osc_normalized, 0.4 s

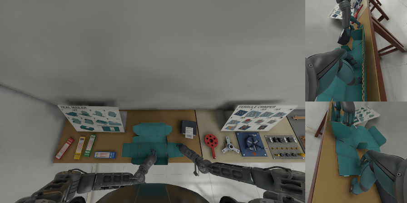R 160 -241 760, 25 1 -97, 56 82 15, 26, tips 16 19 106, 16 75 107, 6 43 74, -10 40 66. L 115 21 779, 39 15 -91, -49 87 -7, 31, tips 14 -23 124, 21 -70 126, 4 -70 125, -12 -70 122. Base. Head 0 69. Camera 216 0 1695, 36 0 -93, 0 -100 0

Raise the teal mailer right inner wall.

[-0.002, 0.128, 0.002, 0.000, 0.000, 0.000, 0.47, 0.000, 0.000, 0.000, 0.000, 0.000, 0.000, 0.000, 0.000, 0.000, 0.000, 0.000, 0.000, 0.000, 0.000, 0.000, 0.000, 0.000, 0.000, 0.10, -0.001, -0.009, -0.004, 0.000, 0.000, 0.000, 0.000, 0.000, 0.000, 0.000, 0.000, 0.000, 0.000, 0.000, 0.000, 0.000, 0.000]
